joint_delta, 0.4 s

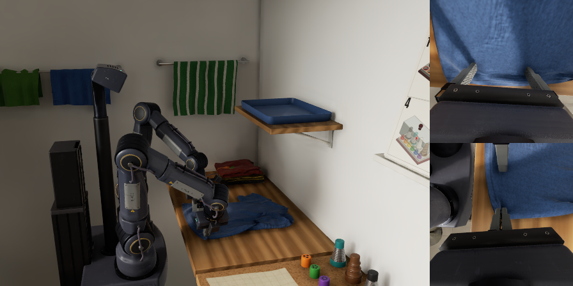R joints -14 2 -23 122 14 63 -112, 315 -174 27, -6 54 -84, 99 12 0, 2. L joints -52 23 -9 112 -13 59 51, 313 0 14, 0 0 -100, 0 -100 0, 110. Torso joints 360. Base. Camera 62 -1448 729, 21 94 -27, 98 -22 -1

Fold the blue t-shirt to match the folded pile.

R507453495539491474549498 L501502500503501497500501 B500500500
